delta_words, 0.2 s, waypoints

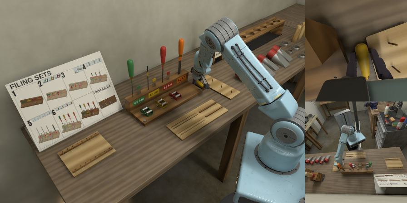R 228 800 1144, -9 94 33, 82 -12 55, 33. Camera 819, -1 63 77, 100 1 0

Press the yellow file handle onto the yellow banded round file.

R left 1 down 1 tipaway 0 close 33
